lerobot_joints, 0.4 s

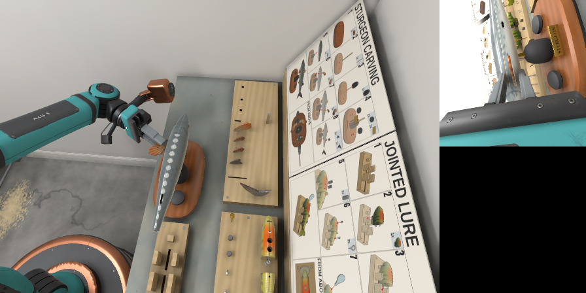R joints -6 1 117 -79 94 25, 612 -159 988, -4 -99 -13, -6 13 -99, 24. Base. Camera 390 -524 1645, 40 30 -87, 56 -83 -3
{"j1.pos": -6.3, "j2.pos": 0.9, "j3.pos": 116.8, "j4.pos": -79.4, "j5.pos": 94.2, "j6.pos": 25.3, "grip.pos": 22, "forward.pos": 0.0, "left.pos": 0.0, "turn_left.pos": 0.0}

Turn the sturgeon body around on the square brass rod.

{"j1.pos": -9.7, "j2.pos": -0.4, "j3.pos": 115.5, "j4.pos": -75.8, "j5.pos": 96.0, "j6.pos": 22.6, "grip.pos": 27, "forward.pos": 0.0, "left.pos": 0.0, "turn_left.pos": 0.0}
